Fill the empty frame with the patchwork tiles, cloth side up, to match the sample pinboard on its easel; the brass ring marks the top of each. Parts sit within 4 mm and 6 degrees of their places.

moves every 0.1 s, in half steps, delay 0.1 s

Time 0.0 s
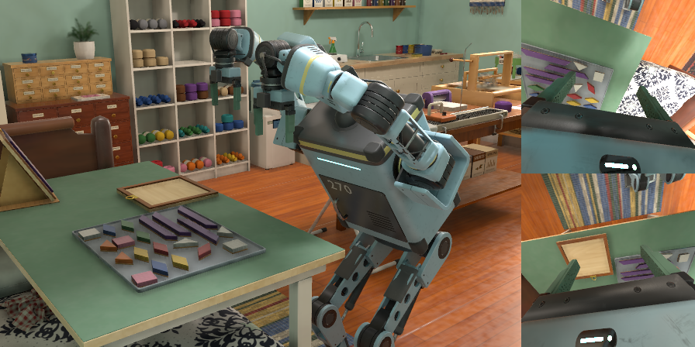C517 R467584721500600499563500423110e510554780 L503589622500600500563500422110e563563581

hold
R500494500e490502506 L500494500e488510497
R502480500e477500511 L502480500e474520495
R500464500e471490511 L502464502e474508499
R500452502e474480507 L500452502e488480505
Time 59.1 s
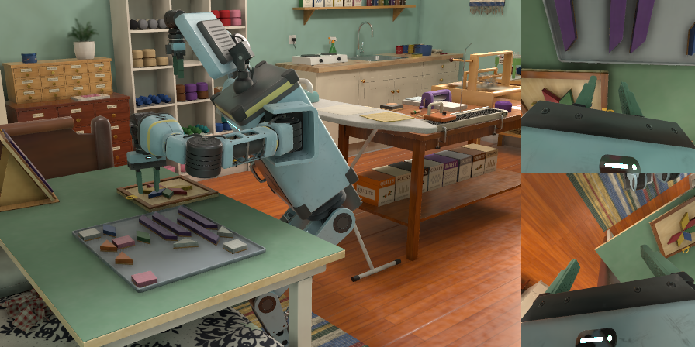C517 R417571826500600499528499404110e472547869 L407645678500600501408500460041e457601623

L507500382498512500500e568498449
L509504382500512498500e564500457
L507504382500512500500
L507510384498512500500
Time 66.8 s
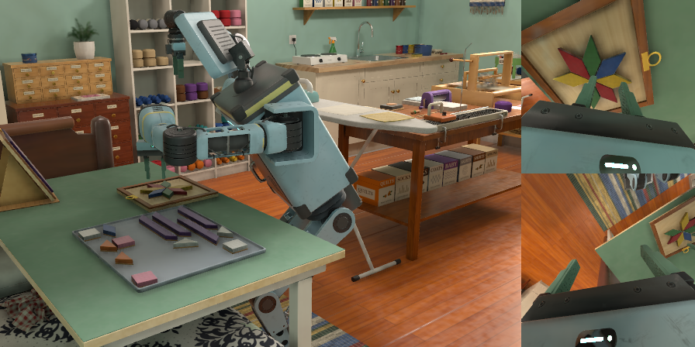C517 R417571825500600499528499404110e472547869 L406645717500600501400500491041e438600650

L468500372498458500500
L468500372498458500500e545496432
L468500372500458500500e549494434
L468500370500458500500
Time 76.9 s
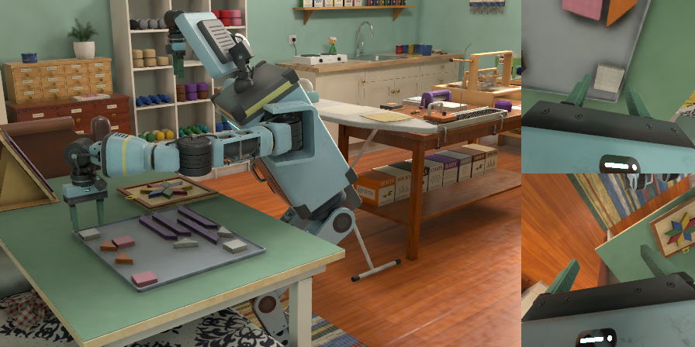C517 R417571826500600499528499404110e472547869 L372655632500600500417500444061e449603631

L500514500
hold
hold
L500500500500500500483
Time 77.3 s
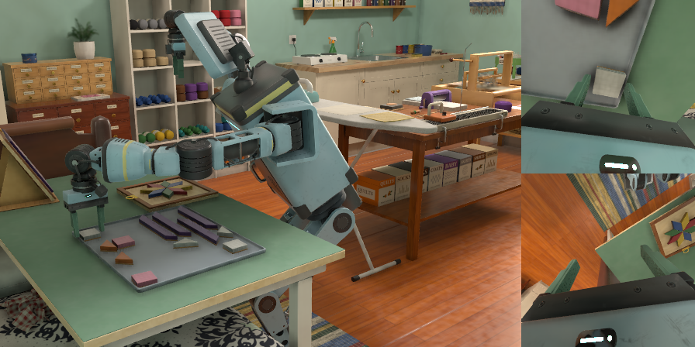C517 R417571826500600499528499404110e472547869 L372659632500600500417500444061e450604631

hold
hold
hold
hold
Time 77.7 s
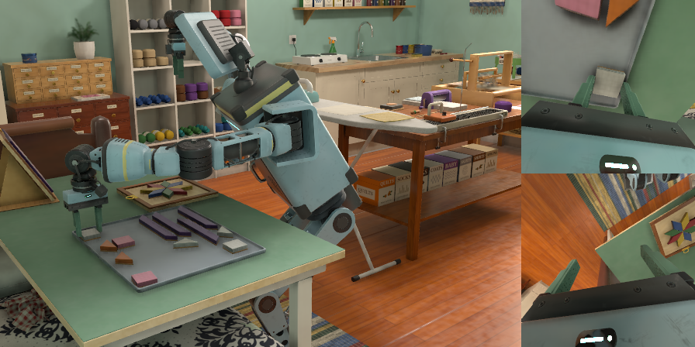C517 R417571826500600499528500404110e472547869 L372659632500600500417500444047e450604631

hold
L500498500500500500497
L500482500
L502464504
L505460520
L508462542
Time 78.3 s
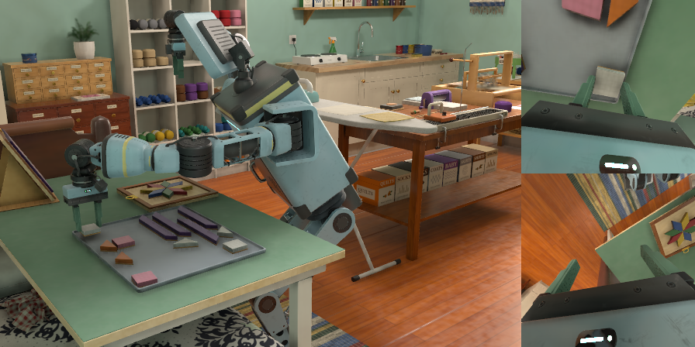C517 R417571825500600499528500404110e472547869 L373654633500600500417500444047e450603630

L515458575
L521456603e500482500
L525470617500498500500e492484508
L524490623e487494515
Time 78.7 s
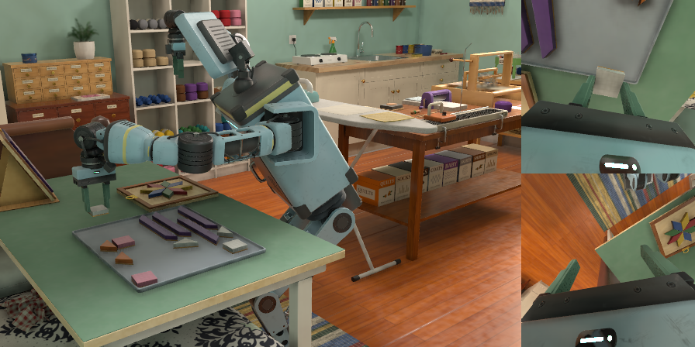C517 R417570825500600499528500404110e472547869 L376645650500600500417500444047e450600630

L524502625
L524500625
L524500625
L524500623500498500500
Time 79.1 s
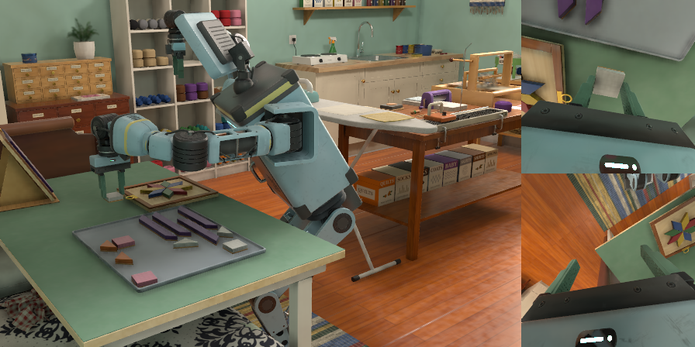C517 R417570825500600499528500404110e472547869 L381645677500600500418500443047e446599634

L526502623e468498555
L526502623e467494561
L524500623e467496569
L524502623e469502575
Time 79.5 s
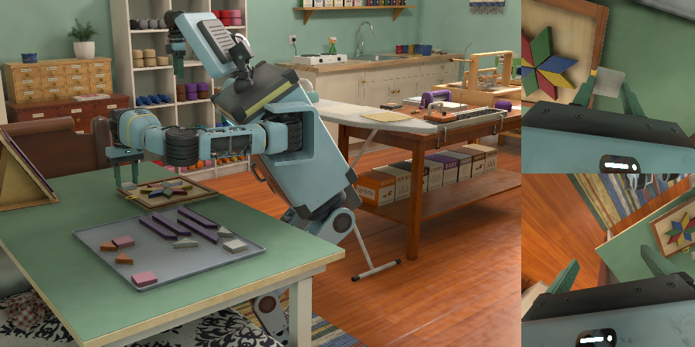C517 R417571825500600499528500404110e472547869 L387645704500600499418499443047e440599646

L523514611502498500500e475510569
L520528597e479512565
L513528569
L508518542
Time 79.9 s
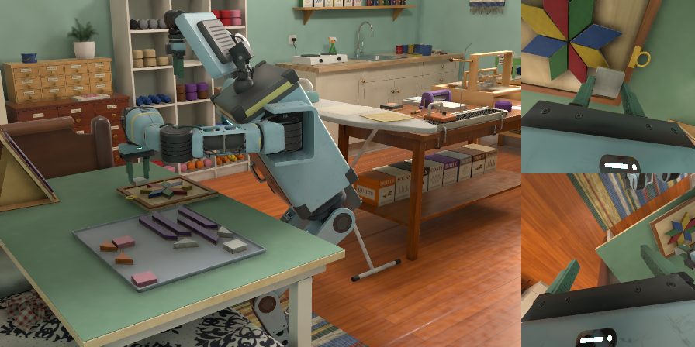C517 R417571826500600499528500404110e472547869 L391649727500600500419500442047e434601661

L505510520
hold
L500500500
hold
L500500500
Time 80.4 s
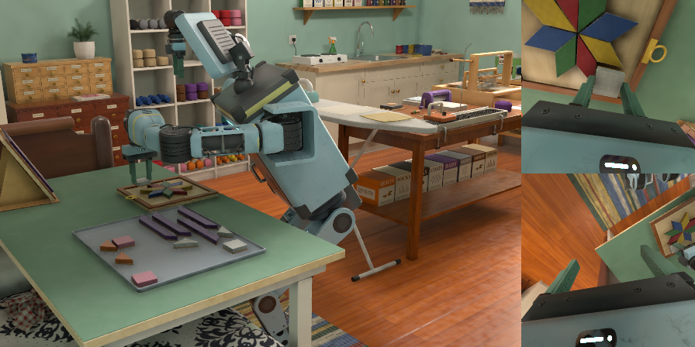C517 R417571826500600499528500404110e472547869 L392650731500600500419500442047e433602665

L500506502
L502514502
L502518500
L500518498
L502516498
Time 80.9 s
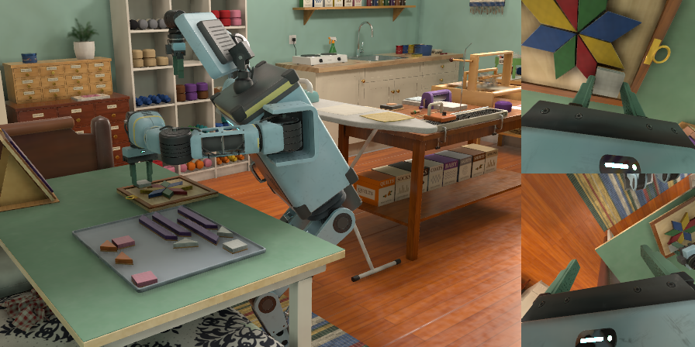C517 R417571826500600499528499404110e472547869 L392653731500600500419500442047e433604665

L504512496
hold
hold
hold
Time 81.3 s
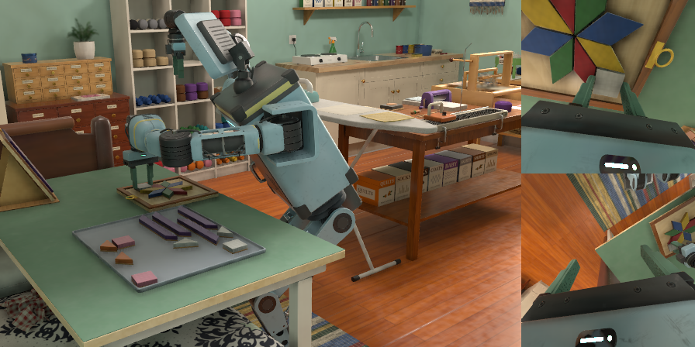C517 R417571826500600499528499404110e472547869 L393655730500600500419500442047e433605664

L500500500500500498515
hold
L500500500500500500500
hold
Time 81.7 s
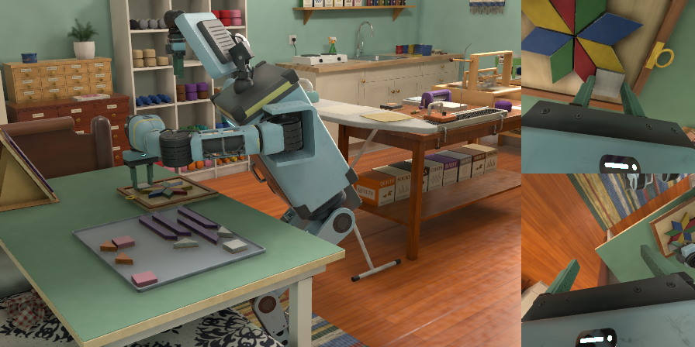C517 R417571826500600499528499404110e472547869 L393655730501600500419501442047e433605664

hold
hold
L500492500
L500476500
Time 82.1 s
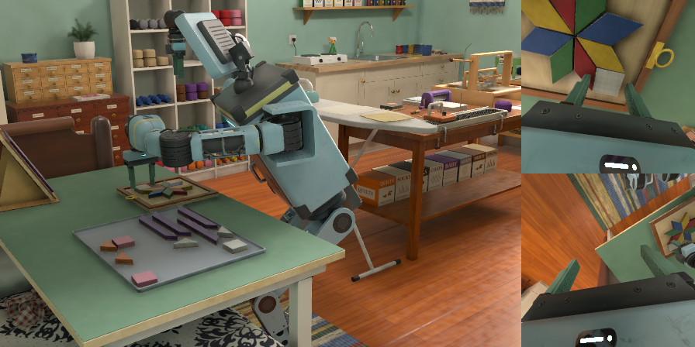C517 R417571826500600499528499404110e472547869 L393655730500600500419500442062e433605664

L506464490
L517462475
L536466446
L556472414e532488405
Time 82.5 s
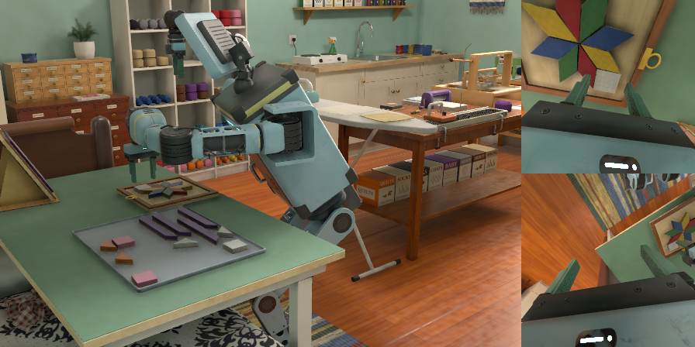C517 R417571826500600499528499404110e472547869 L396648727500600500419500442062e434602662

L569482397e547492388
L573492389
L575498389
L575500389
